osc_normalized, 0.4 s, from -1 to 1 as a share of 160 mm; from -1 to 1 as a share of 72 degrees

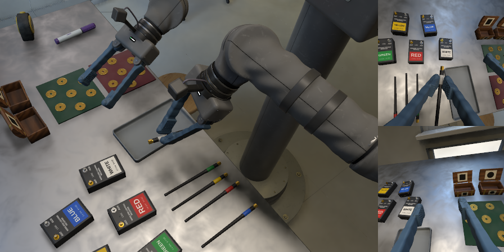R 623 -93 122, 84 20 -50, 23 -97 0, 76. L 549 104 147, 47 -19 -86, -17 -98 12, 8. Camera 752 440 722, -36 -47 -81, -85 51 8

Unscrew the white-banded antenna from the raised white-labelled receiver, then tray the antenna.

[-0.019, -0.072, 0.019, 0.001, -0.003, 0.017, -0.22, 0.051, -0.427, -0.196, 0.062, 0.014, 0.051, 1.00]
